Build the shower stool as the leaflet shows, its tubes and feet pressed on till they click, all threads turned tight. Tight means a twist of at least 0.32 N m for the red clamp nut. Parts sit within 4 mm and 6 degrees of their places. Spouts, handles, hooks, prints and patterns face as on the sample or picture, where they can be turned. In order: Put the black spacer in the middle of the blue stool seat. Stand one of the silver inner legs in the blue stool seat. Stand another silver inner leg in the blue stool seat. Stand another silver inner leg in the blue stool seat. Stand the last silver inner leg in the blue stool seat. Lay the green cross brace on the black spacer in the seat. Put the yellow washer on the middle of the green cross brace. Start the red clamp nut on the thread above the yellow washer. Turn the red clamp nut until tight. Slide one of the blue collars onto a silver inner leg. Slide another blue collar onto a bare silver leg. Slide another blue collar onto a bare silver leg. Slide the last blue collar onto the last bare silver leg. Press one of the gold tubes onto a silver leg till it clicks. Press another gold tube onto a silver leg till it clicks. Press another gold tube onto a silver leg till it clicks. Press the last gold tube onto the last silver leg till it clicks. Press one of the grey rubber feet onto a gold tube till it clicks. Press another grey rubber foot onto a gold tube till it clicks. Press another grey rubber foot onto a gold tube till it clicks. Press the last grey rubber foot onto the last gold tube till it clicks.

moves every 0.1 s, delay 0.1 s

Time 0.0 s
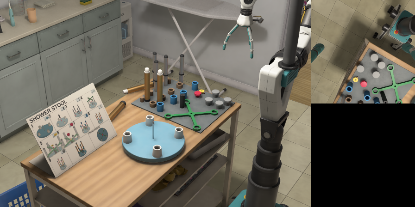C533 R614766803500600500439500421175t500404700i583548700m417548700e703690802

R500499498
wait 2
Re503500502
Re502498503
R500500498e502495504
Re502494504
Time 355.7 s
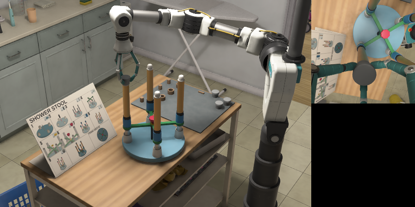C533 R462753694503600495560495420030t500481696i519512698m481512698e539699734

R501496499
R502496499
R502496499
hold
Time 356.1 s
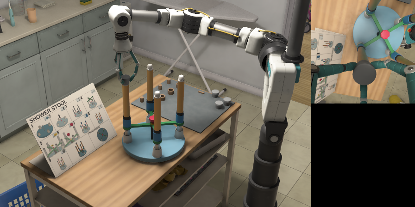C533 R461753694503600496560494420030t500481697i519512698m481512698e539698734

hold
R502497497t500528489i462477481m538477481
R502498497t500510497i486492496m514492496
R503498497t500499500i500500501m500500501
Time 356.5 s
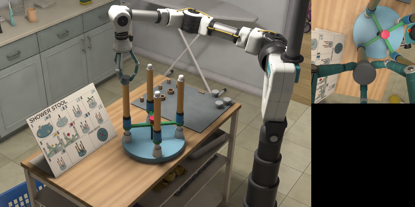C533 R461752694503600495560494420032t500479697i520512699m481513699e539698734

R503497497t500499500i501501500m499501500
R502489498t500499500i501501500m499501500
R502478498t500499499i501501499m499501499
R507462500t500495500i504503499m495503499
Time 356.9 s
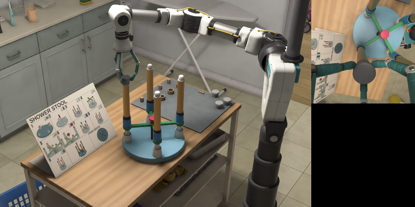C533 R462749694503600496560495420043t500474697i525515699m476515699e539697733

R517453503t500487501i509505499m490505499
R534467511500501500500t500486502i510505500m489505500
R548490518500502500500t500492502i506503501m494502501e529494549
R558509523501503500500e537503560
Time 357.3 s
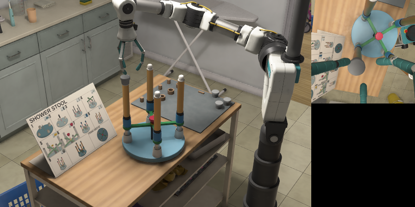C533 R473740698502600496559496419065t500461699i534520699m466520699e544692741

R563518524e541508560
R565521522500502499500i500499500
R564522521500502499500
R563522521500502499500
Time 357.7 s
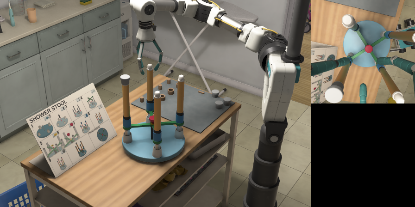C533 R492746706502600496557496418064t500462700i534519699m467519700e558695761

R563522522500502499500
R563522524500502499500
R562522526501502500500
R560522528501502500500
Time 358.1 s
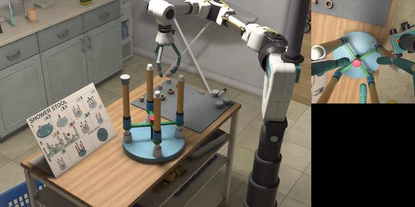C533 R513754714501600497555497416064t500462700i534519699m467519700e575701776

R559522529501502499500
R557522532500503499500
R556522534
R555522536501502499500
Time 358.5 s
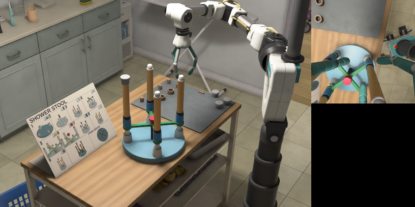C533 R534763728501600497552497415064t500462700i534519699m467519700e596706786

R554522538501502500500
R552522539501502500500
R550522542501502500500
R549521544501502499500
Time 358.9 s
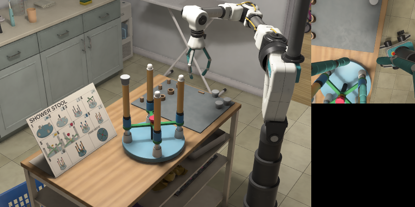C533 R552771742500600498550498413064t500462700i534519699m467519700e621711791

R548521545501502500500
R547521546501502500500
R546522546501503500500
R545525545e570504482
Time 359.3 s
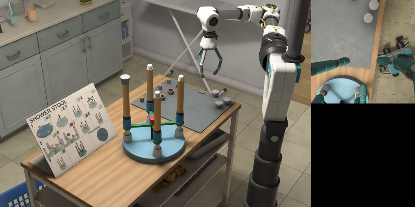C533 R567779758500600499547499412064t500462700i534519699m467519700e648712789

R543529544501503500500e565504479
R540536541e557503478
R537543537501502500500e547501480
R531551531e534500484
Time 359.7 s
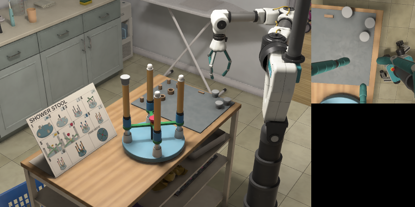C533 R579790771500600499545499411064t500462700i534519699m467519700e667713782

R525557524501501500500e522500489
R517563517e509501496
R511565510e498502502
R506564505
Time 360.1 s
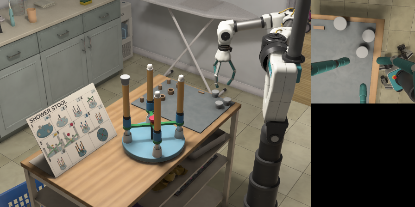C533 R586811779500600499545499411064t500462700i534519699m467519700e672714780

R503559502
R501547499
R500534499
R500519499e493504503
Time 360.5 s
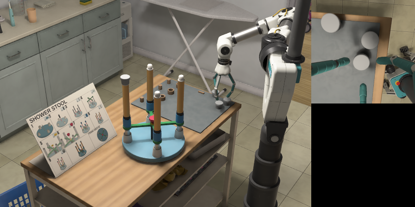C533 R587829779501600499545499411064t500462700i534519699m467519700e665714783

hold
hold
hold
hold
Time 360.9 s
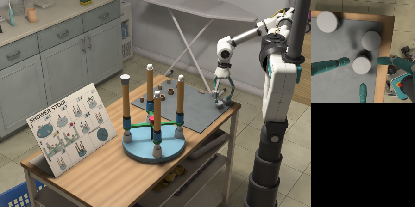C533 R587831779500600500545500411064t500462700i534519699m467519700e665715783

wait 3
R499499498
hold
hold
R500499499
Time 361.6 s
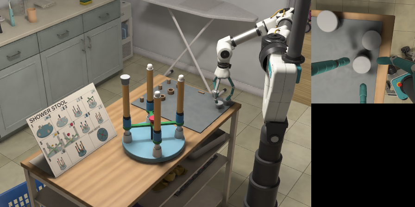C533 R587831779500600500545500411064t500462700i534519699m467519700e665715783

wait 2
R500505500
R500511501
R500518501
R499521500
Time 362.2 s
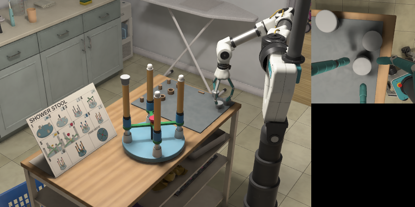C533 R587834780500600500545499411064t500462700i534519699m467519700e663715784

R499519499
R500516499
R501509499
R501504499
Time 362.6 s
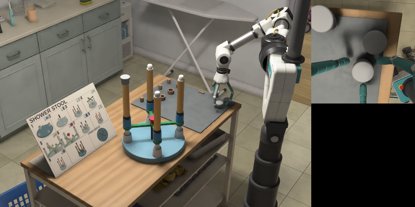C533 R586841780500600499545499411064t500462700i534519699m467519700e658715786

hold
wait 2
Rt500506500i495498500m505497500
Rt500511500i490495500m510494500
Rt500512500i490494500m511494500
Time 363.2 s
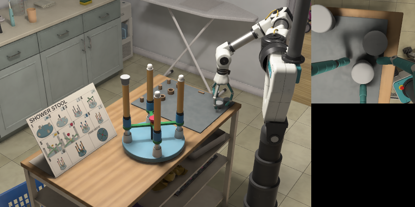C533 R586841780500600500545500411053t500468700i529517699m472516700e658715786

Rt500511500i490494500m510494500
Rt500505500i496498500m505497500
Rt500500499i496498500m500500499
Rt500515495i482489494m519488493
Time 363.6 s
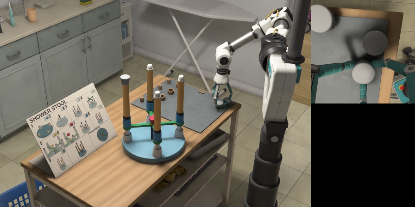C533 R586841780500600500545500411037t500475700i522513700m478513700e658715786

Rt500530489i465479484m537478483
Rt500537485i457475477m545474477
Rt500528490i465480483m536478483
Rt500525492i466481485m534478484
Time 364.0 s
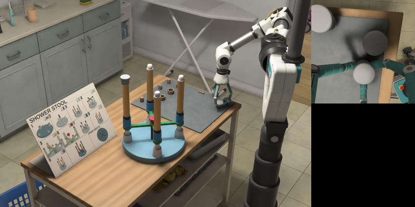C533 R586841780500600500545500411030t500481697i519511699m482513699e658715786

Rt500523492i466482485m533478484
Rt500522493i467483486m532478485
Rt500521493i468484486m531479485
Ri469485487m531480486
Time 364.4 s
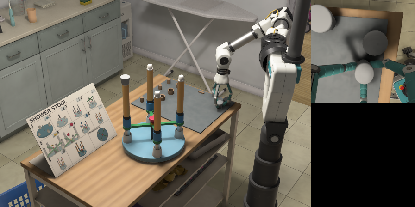C533 R586841780500600500545500411029t500481697i519510698m481512699e658715786

Rt500520494i469486487
R500497499m530481486
R500488499
R499477498t500519494i470486488e514501494
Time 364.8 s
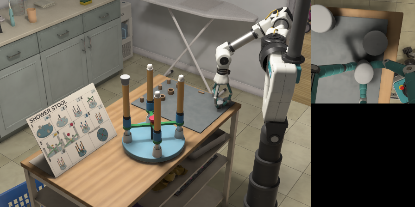C533 R586840780500600500545500411029t500481697i518510698m481511699e659715786

R496462496i471487488m530482487
R492450493m530483487
R483443490t500518495
R473442486m530484487
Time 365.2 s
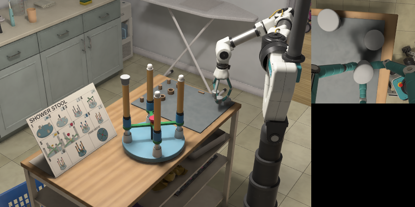C533 R584828779500600500545500411029t500481697i518511698m481511699e664715783

R462447481t500521493i468483486m534482485e480503508
R455454477t500524492i465481484m537480483
R449461474t500527490i463479482m539478480
R446465473t500526491i464480483m538478482
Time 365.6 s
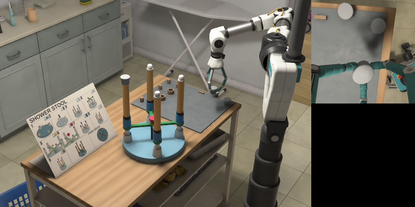C533 R570809772500600500545500411028t500481698i517512698m482512699e654715787

R445467472499500500500t500524491i466480483m536479482
R445467472t500523492i466481484m535479483
R446467471499500500500t500520494i470484487m531482486
R446467470t500514496i477488491m524485490
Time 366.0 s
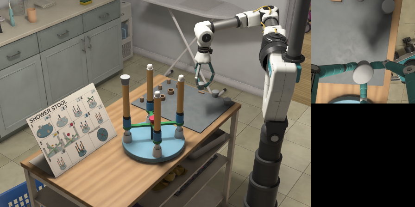C533 R553799764500600499545499411028t500481698i517511698m482511699e634714791

R447467468499500500500
R449466466m525486490
R452466463
R455465460e444486490
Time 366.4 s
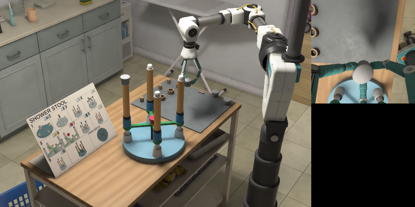C533 R532787752501600498545498411029t500480698i518511698m482511699e612712790

R458465456500500500500e445484488
R461464454e447482485
R465465451499500500500
R469465449
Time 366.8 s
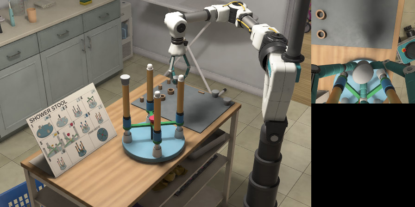C533 R518776737501600498545497411029t500480698i518511698m482512699e593706785

R473465446
R477465444
R481466441499500500500
R483466440e460481472
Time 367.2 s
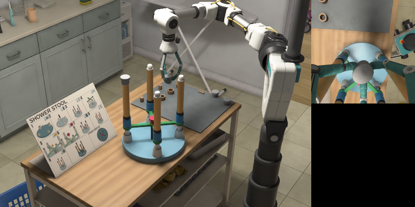C533 R510764718501600497545497411029t500480698i518511698m482512699e576700777

R486467439i476487490m525485489
R488467439
R489468439499500500500
R488468439
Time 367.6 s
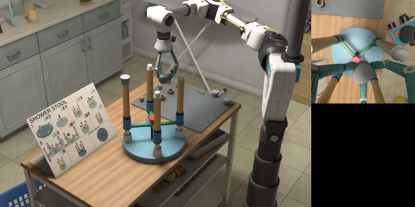C533 R505755700501600496545496411029t500480698i518511698m482511699e562693765

R488468439t500517495i476487490m526485489
R489468439
R489472441499500500500
R490479446e477485461
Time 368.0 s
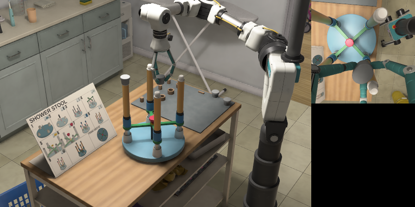C533 R500743677502600496545495411029t500480698i518511698m482511699e551687750

R493494461
R497506477
R500510490
hold
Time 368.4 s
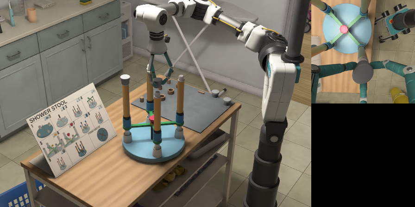C533 R498743667502600495545495411029t500480698i518511698m482511699e546686742

Rt500516495m525484489
hold
hold
hold
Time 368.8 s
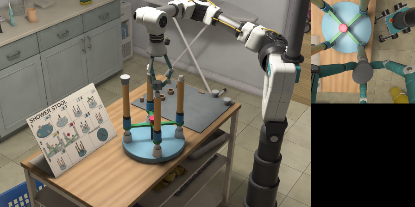C533 R498744667502600495545495411029t500480698i518511698m482511699e546686743

hold
R502499499
hold
R502499498
R502499498
Ri476486490m527484489
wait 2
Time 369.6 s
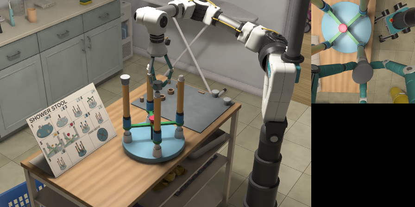C533 R499744667502600495545495411029t500480698i518510698m482511699e546686743

R501504497
R501509496501500499500
R501512496
R501513497
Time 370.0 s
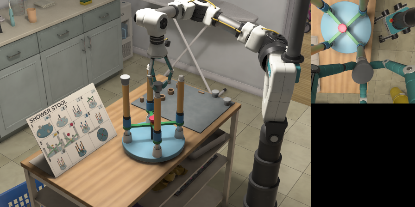C533 R499747666503600496544495411030t500479698i518510698m482511699e546687742

R501513498t499519495i474486489m527483488
R502513499t499520494i473486488m529482487
R502513500
R502513499m529481487
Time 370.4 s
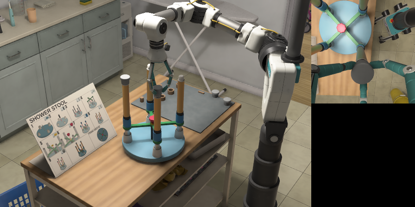C533 R499752666503600496545495411031t500478699i519510698m481512699e545689743

R501513499
R501513499t499521493i471485487m530481486
R501514499500500500500t499526491i465481484m536477482
R500515500t500533487i460477481m542475479
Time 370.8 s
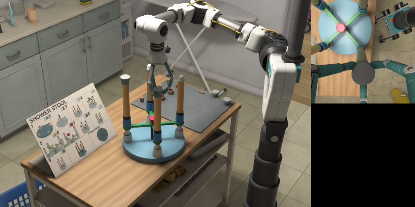C533 R499753666502600495545495411031t500479698i518511698m481512698e545690743

Rt500540483i453472474m549471472
Rt500540482i452471473m550470471
hold
Rt500539483
hold
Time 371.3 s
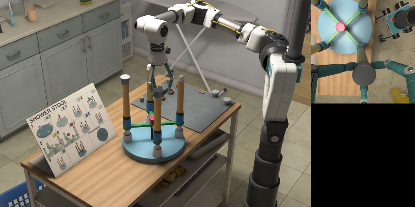C533 R499753666502600495544494411030t500481696i518512697m481513698e545691743

hold
R501508500
R501503500
R501499499
R501496499
R501496499
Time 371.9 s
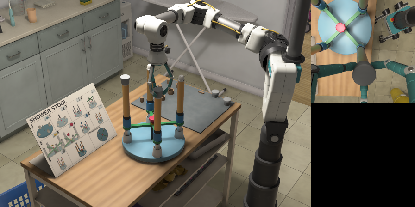C533 R499753666503600495544494411031t500481697i519512698m481513698e545691743

hold
hold
Ri451471472m550468471
hold
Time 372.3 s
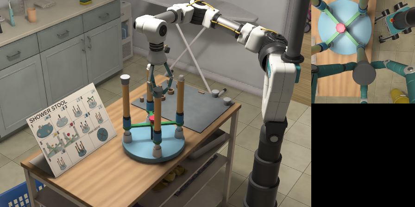C533 R499753666503600495544494411031t500480697i519512698m481513698e545690743

hold
R502497498t500521493i473484489m527483489
R502498498t500500499i500500501m501500500
R502499497t500499500i501500500m499500500
R502498497t500499500i501501500m499501500
R502489498i501501500m499501500
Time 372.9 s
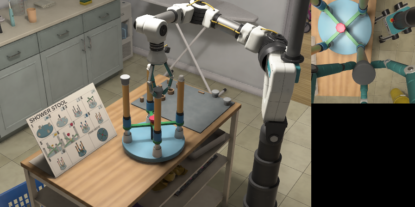C533 R499752666503600495545494411036t500477697i521513699m479514699e545690743

R502477499t500499500i501501500m499501500
R504461504t500491501i509505500m492504500
R508452511t500486501i512506500m489504499
R517464529t500487501i510505500
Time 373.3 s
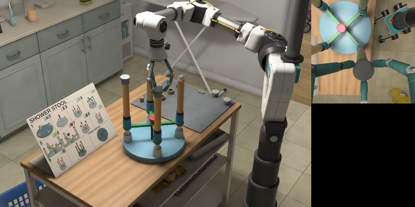C533 R499744667503600495545495411050t500470698i527516699m473518699e547686743

R525484545t500495501i504502500m496501500
R530502557501500500500
R532510561i499499500
R533513561e545514550
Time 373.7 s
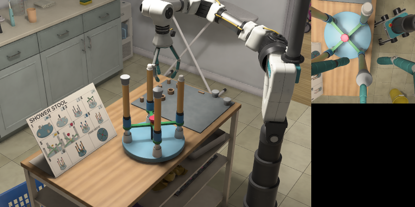C533 R507739682502600495545495411065t500461700i534520699m466520699e558687758

R533514560e548515547
R533514559501500500500e551516544
R533514559e553518541
R535514558
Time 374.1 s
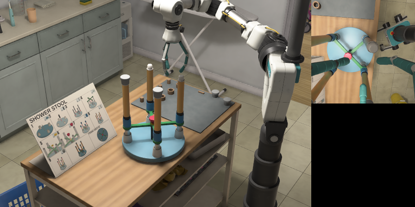C533 R519745706501600496545496411065t500462700i533519699m466520699e575692774

R536514558
R538515556502500500500
R540515555
R542514553
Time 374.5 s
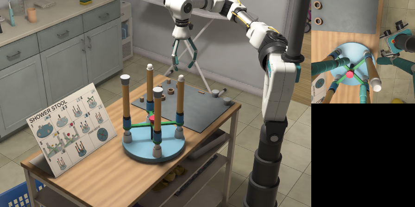C533 R530749724501600497545497411065t500462700i533519699m466520699e595699785

R544514552
R546514551
R548514549
R550514547
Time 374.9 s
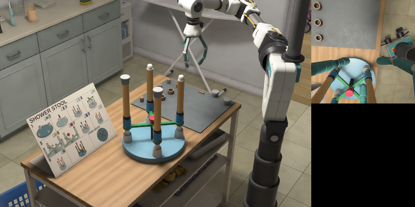C533 R546755745501600497545497411065t500462700i533519699m466520699e619707791

R551514545502500500500
R553514544e573524492
R554514543e573525488
R554516541e572522483
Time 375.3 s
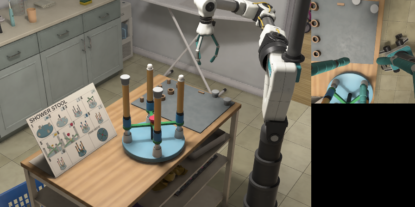C533 R564761761500600498545498410065t500462700i533519699m466520699e644714790

R553520539e573511478
R552526537e571499474
R550531536502500500500e568492470
R547537535
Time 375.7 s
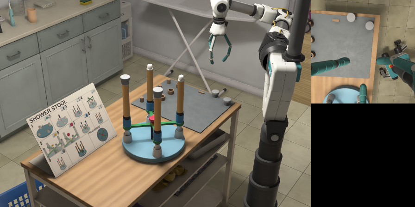C533 R579768773500600498545498411065t500462700i533519699m466520699e668716782

R542543531
R536552526e540504474
R530558522e530506479
R522563517e519506486
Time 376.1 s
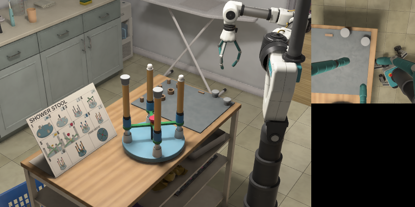C533 R593784784500600499545499411065t500462700i533519699m466520699e683716773

R516565512e510506492
R510568507e503506498
R506568503e495508503
R503566500e489509507
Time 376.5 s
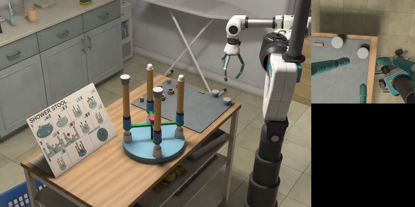C533 R599810789500600499545499411065t500462700i533519699m466520699e684718772

R501560499e486509509
R500548499e488508508
R500535499e491507506
R500520499
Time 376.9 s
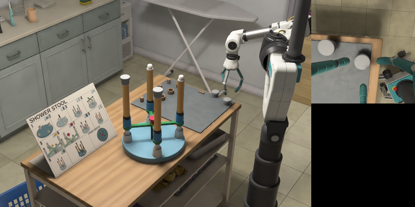C533 R600828789501600500545499411065t500462700i533519699m466520699e680721774

hold
hold
hold
hold
hold
